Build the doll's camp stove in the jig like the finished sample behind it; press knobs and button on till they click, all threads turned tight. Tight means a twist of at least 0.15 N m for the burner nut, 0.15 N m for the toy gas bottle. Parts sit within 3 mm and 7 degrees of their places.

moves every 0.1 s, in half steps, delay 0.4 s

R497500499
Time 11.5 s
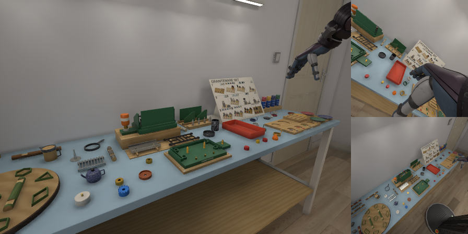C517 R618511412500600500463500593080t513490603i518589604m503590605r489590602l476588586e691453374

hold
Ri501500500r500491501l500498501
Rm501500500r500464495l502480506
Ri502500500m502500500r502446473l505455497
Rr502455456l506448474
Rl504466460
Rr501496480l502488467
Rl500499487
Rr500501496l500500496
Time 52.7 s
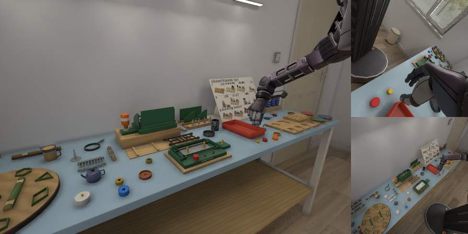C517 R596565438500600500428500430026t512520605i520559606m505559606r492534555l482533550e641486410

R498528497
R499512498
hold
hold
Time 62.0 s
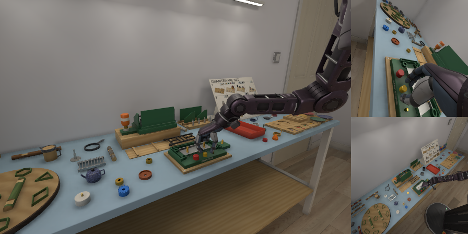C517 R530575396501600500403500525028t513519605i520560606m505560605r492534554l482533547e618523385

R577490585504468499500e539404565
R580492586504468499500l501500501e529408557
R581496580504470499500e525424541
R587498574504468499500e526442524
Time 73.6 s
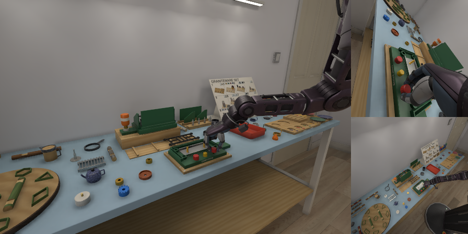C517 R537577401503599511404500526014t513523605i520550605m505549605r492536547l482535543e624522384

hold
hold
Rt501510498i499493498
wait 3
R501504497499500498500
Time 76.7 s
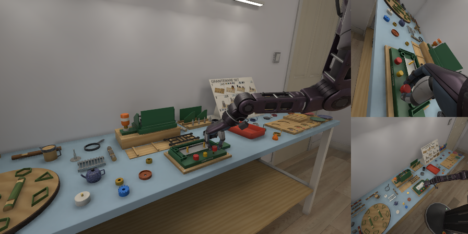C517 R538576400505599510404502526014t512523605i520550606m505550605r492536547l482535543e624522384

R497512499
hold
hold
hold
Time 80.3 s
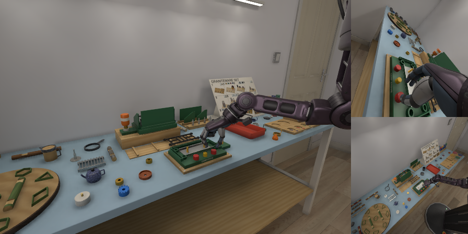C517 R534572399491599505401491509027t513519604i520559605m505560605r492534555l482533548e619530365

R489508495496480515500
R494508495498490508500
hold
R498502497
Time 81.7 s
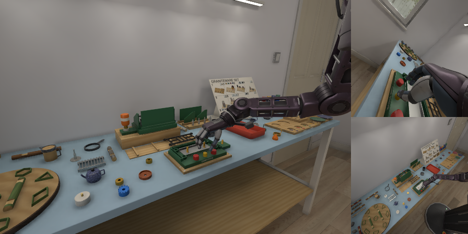C517 R529572395468595492409467476030t530527604i521574606m505567607r492533561l482532552e621525380

Rt496506495i498497503m499498501r501508494
Rt498491506i493475518m499472514r502486508l500498501
Rt491479511i492446524m500432506r503452511l502474510
Rt482467509i494432515m501421478r505424487l510444498
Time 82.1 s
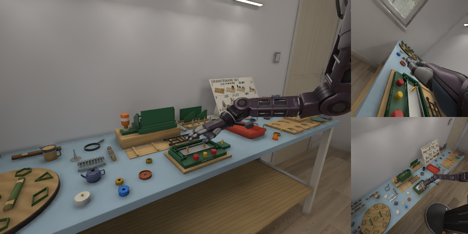C517 R529572395468595492409467476024t551583565i522616586m504625591r484614590l468594580e621525380

Rt472460498i498446503m502442463r505434462l512440476
Rt479471495i501471497m501476467r503465457l507461464
Ri501490498m501495486l504488475
Rt494493498i500497499m500498494l503500489
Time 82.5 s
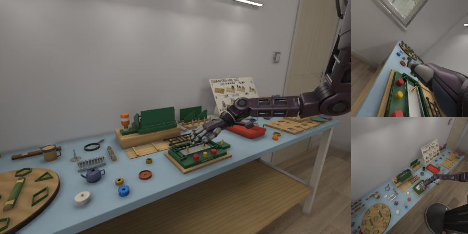C517 R529572395468595492409467476000t544573573i515583606m503577605r487585600l470583585e621525380

Rt498498498i500497499m500500495r500500497l501500496
R498504501t497498499i500499500m500500496l501500497
R499508503i500499500
R499510503
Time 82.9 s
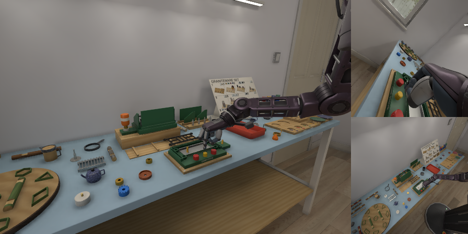C517 R529572395468595492409467476000t521540569i514543605m505537567r492533557l481532554e621525380

R500508500
R499510498
R499514498
R500522500
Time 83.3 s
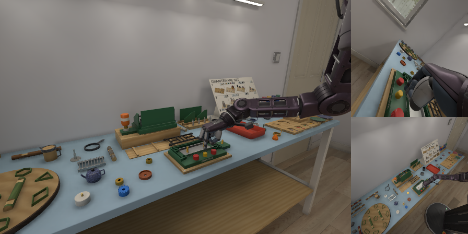C517 R529573396468595492409467476000t517537568i514541605m505537562r491533555l482532550e621525380

R502530499
R504532499
R506534498
R504534499
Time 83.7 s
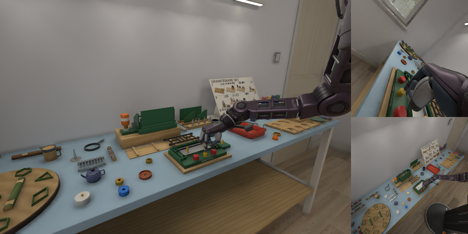C517 R529575396468594492409467476000t517537568i514540605m505537562r491533555l482532550e620525380

R497534499
hold
R497534495
R499538496
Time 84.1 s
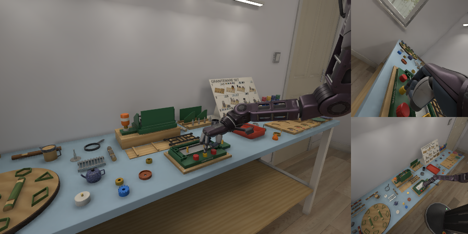C517 R529577396466594492409465476000t517537568i514543605m505537562r491533555l482532550e620525379

R501542497i500497499
R502544499
hold
Ri501496499
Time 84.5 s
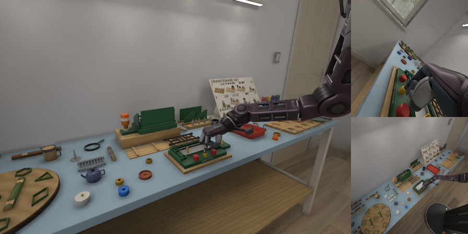C517 R529577396466594492409465476000t517537568i514542605m505537562r491533555l482532550e619526379

R493504505499500498500
Ri501495498
hold
R499508498502500499500i500496498
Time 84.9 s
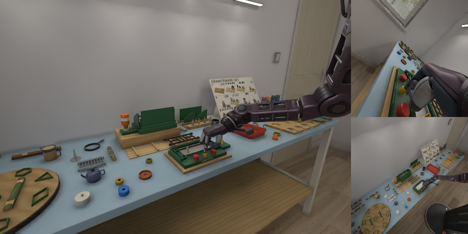C517 R529577396465593491410464476000t517537568i514543605m505537562r491533555l482532550e619526379

Ri500498499
R502506496i500499500
R501504497
R499502498i500498499
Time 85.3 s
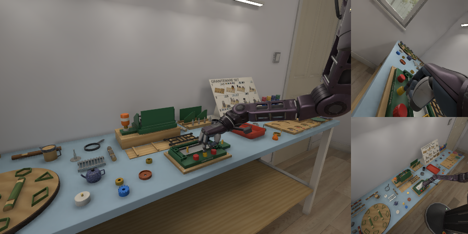C517 R528577397465593490410464477000t517537568i515540604m505537562r491533555l482532550e619526379

R499500498i501495498
R502494496502500496500
R505484494502500492500i500497499
R504482492i500500501
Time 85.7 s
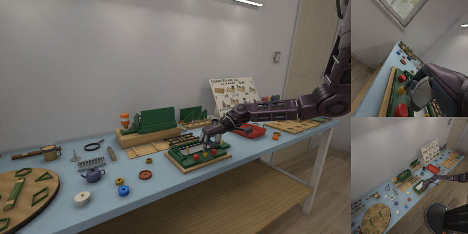C517 R528577397465593491410464477000t517537568i514540605m505537562r491533555l482532550e620526379

Ri500502501
Ri500502501
hold
Ri499502501
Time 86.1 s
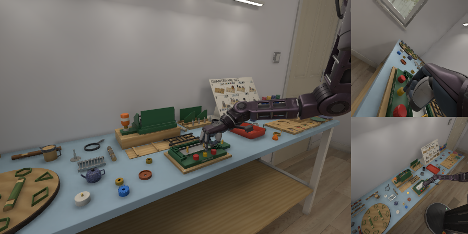C517 R529575396468594492409467476000t517537568i515537603m505537562r491533555l482532550e621525380

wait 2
R500498500
R505498504
R532494519
R559494533
R555496531
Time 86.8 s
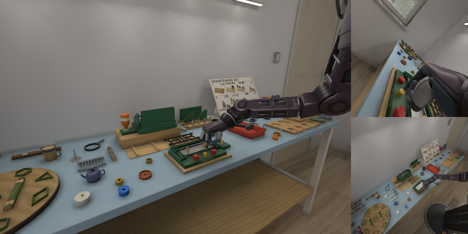C517 R529574396469595492408468476000t517537568i515540604m505537562r491533555l482532550e621525380

R527504515
R504512502
R496516498
R498524497
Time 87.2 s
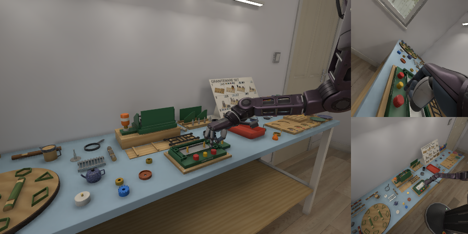C517 R536573400469595492408468476000t517537568i515540604m505537562r491533555l482532550e626523381

R501528497
R500530500
R501530502
R500536500i500501500
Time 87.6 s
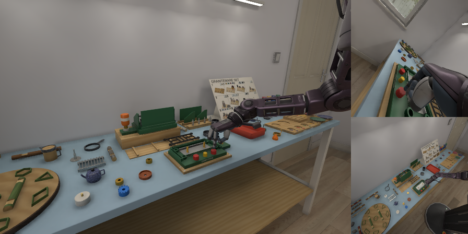C517 R538575401469595492408468476000t517537568i515540604m505537562r491533555l482532550e627522382

R502540499
R502540499501500494500
hold
hold
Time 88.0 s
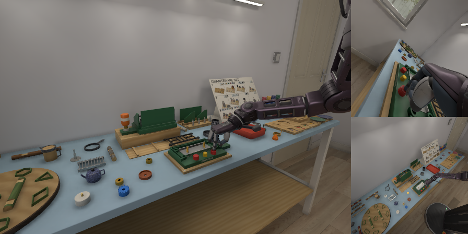C517 R538577401467594492409466476000t517537568i514540605m505537562r491533555l482532550e625523381

R502506499
R495478496
R462470480
R427474457i500501500
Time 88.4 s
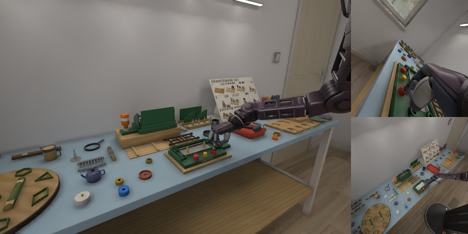C517 R538577401466594492409465477000t517537568i514541605m505537562r491533555l482532550e625523381

R405486442i500501500
R403492443i500501500
R435500465i500501500
R470508484i499500500
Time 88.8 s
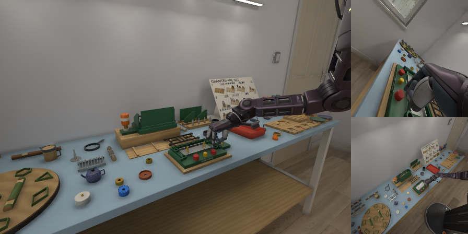C517 R535574400469595492408468476000t517537568i515539604m505537562r491533555l482532550e626522382

R496512498i499500500
R502516499i500501501
R502522496i500502501
R501528497
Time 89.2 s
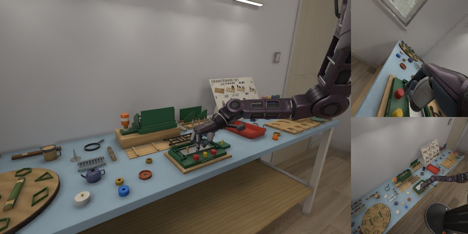C517 R520573391469595492408468476000t517537568i515538604m505537562r491533555l482532550e615527379

R500528500
R498530501
R501536502
R501542502i499502501
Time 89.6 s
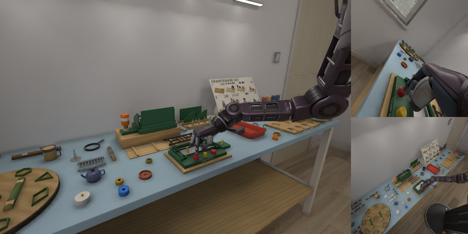C517 R520576391469595492408468476000t517537568i515539604m505537562r491533555l482532550e614527379

R503542501
hold
hold
hold
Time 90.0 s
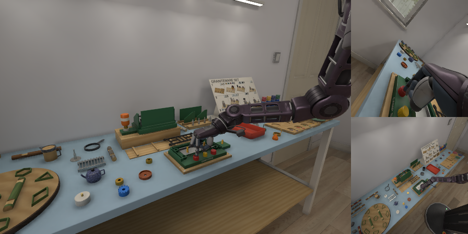C517 R520577391467594492409466477000t517537568i515539604m505537562r491533555l482532550e613527379

R498508501
R500478500
R494470499503500486500
R494472495505500479500i500499500
R494482492509498467500e470500506
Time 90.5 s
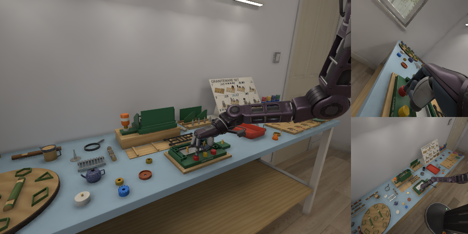C517 R520577390466594491409465477000t517537568i514540605m505537562r491533555l482532550e613527379

R491486494512500460500
R491488497512500460500
R492494498510502469500
R496496498505500482500
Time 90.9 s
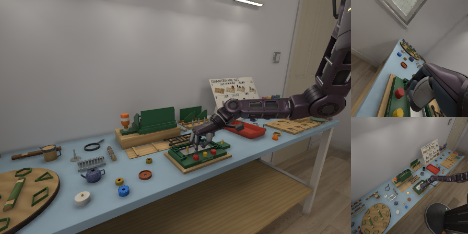C517 R520573391474596493407473476000t517537568i514541605m505537562r491533555l482532550e614527380

R498498497502500492500
hold
hold
hold
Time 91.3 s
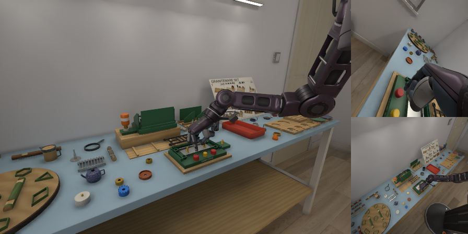C517 R519571390497600500403497475000t517537568i514540605m505537562r491533555l482532550e606527382

Rt500500502i500503501m500500501
Rt500498515i499515504m500501510
Rt498484532i501529504m499509527
Rt496464534i503540500m499533539
Rt496456521i504535497m500550532
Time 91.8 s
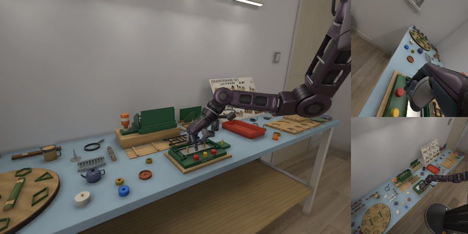C517 R519571390501600500403501475000t517537568i514540605m505537562r491533555l482532550e605527382

Ri505524496m501541516l501501500
Rt499483499m501525503
Rt499493499m501510500
hold
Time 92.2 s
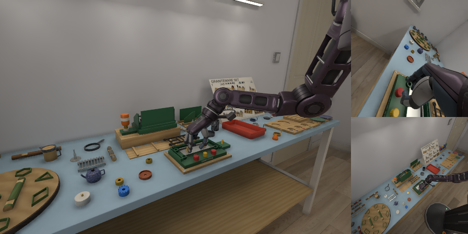C517 R519571390501600500403501475049t514508605i516576608m504563602r491533555l482532550e605527382

Rt500513501i500490501m500489500
Rt500515501i500488501m500489500
R499502498t500514500i500488500m500489499
Rt500510500i500490500m500489500
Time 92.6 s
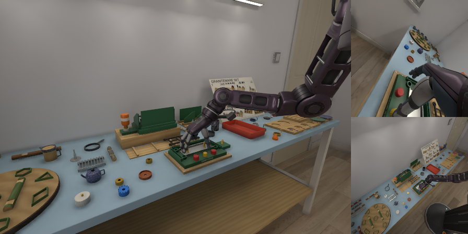C517 R519571390501600500403501475080t512491604i520589605m505588606r491533555l482533550e605527382

Rt500512500i500489500m500488500
Rt500507500i500488500m500488500
Rt500505500i500490500m500490500
Rt500503500i500495500m500495500
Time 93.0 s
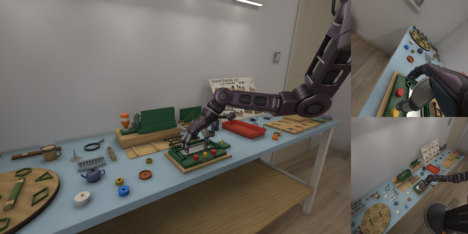C517 R519571390501600500403501475058t513505605i520576605m505577605r491533555l482533550e605527382

Rt500503500i500497500m500496500
Rt500503500
Rt500501500i500498500l500500499
Rt500502500i500499500l500499500
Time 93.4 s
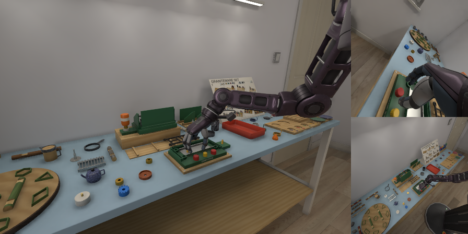C517 R519571390501600500403501475036t513514605i520562606m505563605r491533555l482533550e605527382

Rl500499500
Rl500500501
R501502497
R501504497l500501500
hold
R499504498
R499504498
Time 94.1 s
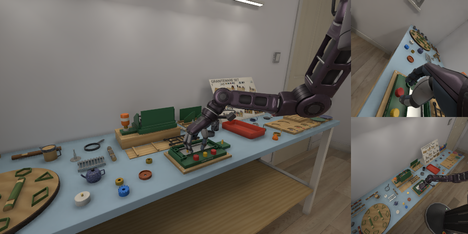C517 R519571390501600500403501475030t513518605i520560606m505560605r491533555l482532550e605527382

R499504498
hold
R499504498
hold
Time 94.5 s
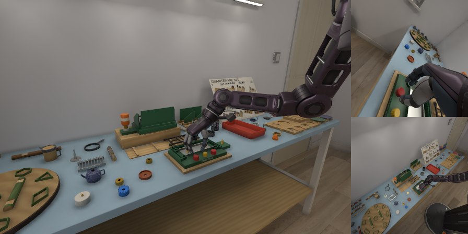C517 R519572390501600500403501475030t513518605i520560606m505560605r491533555l482533550e605527382

R499504498
hold
R501504497
R501504497
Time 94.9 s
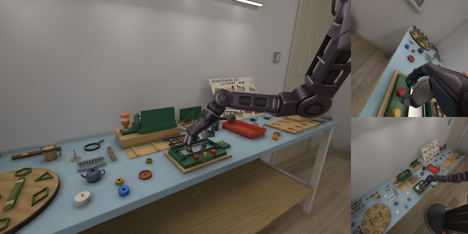C517 R519573390501600500403501475030t513518605i520560606m505560605r491533555l482533550e605527382

R501506497
R499510498
R499518498
R499526498
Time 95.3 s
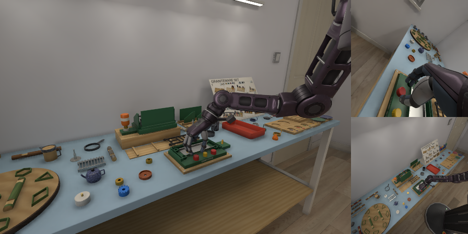C517 R519574390501600500403501475030t513518605i520560606m505560605r491533555l482533550e605527381

R500526500
R499520498
hold
R499504498
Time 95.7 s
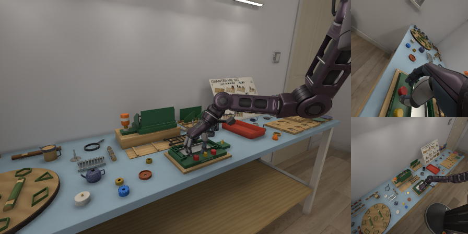C517 R519575390501600500403501475030t513518605i520560606m505560605r491533555l482533550e604527381

hold
Rt500506500i500494500m500495500
hold
Ri500494500m500495500
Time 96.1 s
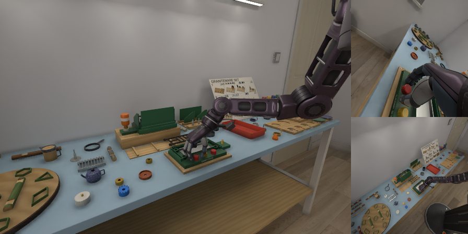C517 R519579390501600500403501475030t513518605i520560606m505560605r491533555l482533550e604527380

Rt500505500i500494500m500495500
Rt500504500i500494500m500495500
Rt500503500i500498500m500494500
Rt500503499i500498499m500499499l501500499
